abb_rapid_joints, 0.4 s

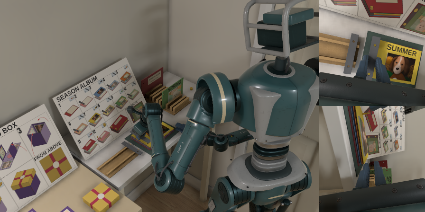R joints 24 -2 -94 78 -74 -48 6, 332 238 40, 73 68 -2, -6 10 99, 13. L joints -30 32 26 133 -149 88 39, 302 420 61, 37 16 -91, 56 -83 8, 19. Torso joints 474. Base. Camera -867 652 1155, 76 -20 -62, -26 -96 0
T_ROB_R: MoveAbsJ [23.7,-2.3,-94.3,78.4,-73.7,-47.6,6.2], vmax, fine, tool0;
T_ROB_R: g_MoveTo 12.7;
T_ROB_L: MoveAbsJ [-30.0,32.0,26.4,133.5,-149.0,88.0,38.7], vmax, fine, tool0;
T_ROB_L: g_MoveTo 18.8;
Set_torso [473.7];
Set_base [0.0,0.0,0.0];

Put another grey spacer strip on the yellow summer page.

T_ROB_L: MoveAbsJ [-28.4,31.8,22.6,131.9,-152.1,87.2,39.8], vmax, fine, tool0;
T_ROB_L: g_MoveTo 11.0;
